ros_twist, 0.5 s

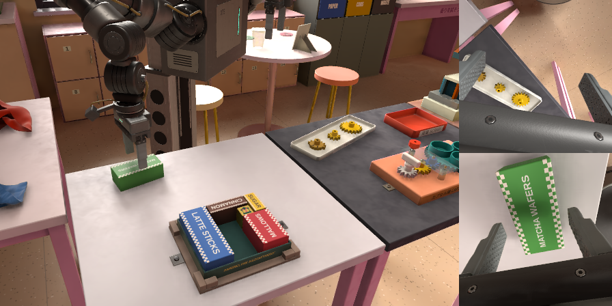R 137 -579 71, 0 0 -100, -85 52 0, 73. L 312 -54 290, 0 0 -100, 0 100 0, 110. Camera 658 -1207 575, -33 78 -53, 91 40 3

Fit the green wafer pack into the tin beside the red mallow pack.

right_twist: {linear: {x: 0.000, y: 0.000, z: -0.032}, angular: {x: 0.00, y: 0.00, z: 0.00}}
right_gripper: {position: 0.073}
left_twist: {linear: {x: 0.000, y: 0.000, z: 0.000}, angular: {x: 0.00, y: 0.00, z: 0.00}}
left_gripper: {position: 0.110}
